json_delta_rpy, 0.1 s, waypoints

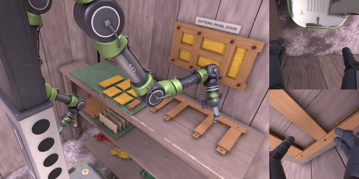R 609 -459 931, 20 -6 -98, 61 79 8, 91, tips 0 -55 145, 12 54 146, -12 53 146. L 109 220 619, -17 0 -98, -98 0 17, 126, tips 0 75 145, 12 -74 147, -12 -74 147. Base. Camera -263 -681 1574, 63 56 -54, 69 -73 5

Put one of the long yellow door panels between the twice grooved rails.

{"right": {"position": {"x": 8.9, "y": 63.4, "z": 0.0}, "rotation": {"roll": 5.1, "pitch": -11.3, "yaw": -19.3}, "thumb": {"thumb_x": 0.0, "thumb_y": -0.3, "thumb_z": 0.0}, "index": {"index_x": 0.0, "index_y": 0.4, "index_z": 0.0}, "middle": {"middle_x": 0.0, "middle_y": 0.6, "middle_z": -0.1}}, "left": {"position": {"x": 0.2, "y": 0.1, "z": -0.1}, "rotation": {"roll": -0.5, "pitch": -0.2, "yaw": 0.0}}, "base": {"forward": -0.1, "left": 0.1, "turn_left": 0.0}}
